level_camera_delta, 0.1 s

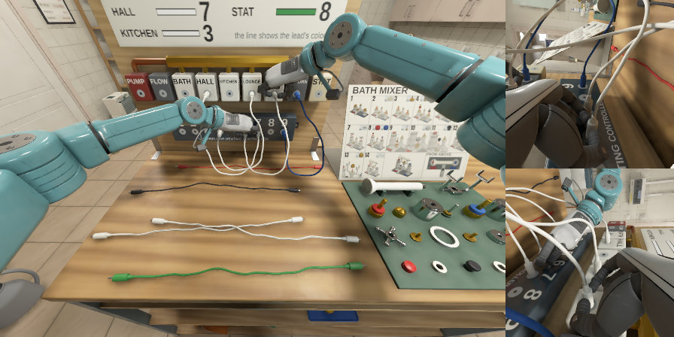R 64 172 530, -7 73 68, -100 -8 -2, 7, tips 21 31 106, 19 61 108, 6 45 62. L -24 302 530, 17 72 68, -98 20 3, 8, tips 20 -31 106, 18 -61 108, 6 -46 62. Base. Head 0 41. Camera 414, 0 66 75, 100 0 0

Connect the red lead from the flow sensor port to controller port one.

R499495494500499500499t498501500i499501500m500499506 L500495495500500500499t499499500i500500500m500501506 B500500500
